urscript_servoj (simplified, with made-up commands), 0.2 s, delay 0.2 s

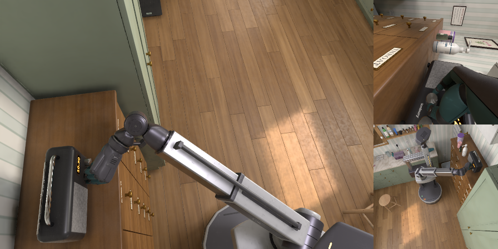R joints -54 117 239 64 -86 -122, 323 692 1397, 3 83 -55, -99 12 12, 4, tips 14 30 121, 16 65 123, 7 33 70, -8 29 64, -17 31 56. Torso joints 685. Camera 88 426 2205, 41 -7 -91, -15 -99 1
servoj([-0.9380, 2.0362, 0.239, 1.1096, -1.5080, -2.1272])
rq_move(245)
set_thumb([0.014, 0.030, 0.121])
set_index([0.016, 0.065, 0.123])
set_middle([0.007, 0.033, 0.070])
set_ring([-0.008, 0.029, 0.064])
set_little([-0.017, 0.031, 0.056])
set_torso([0.685])

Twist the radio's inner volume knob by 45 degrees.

servoj([-0.9393, 2.0363, 0.238, 1.1082, -1.5076, -2.1279])
set_thumb([0.013, 0.030, 0.121])
set_index([0.016, 0.066, 0.123])
set_ring([-0.009, 0.029, 0.064])
set_little([-0.017, 0.031, 0.055])
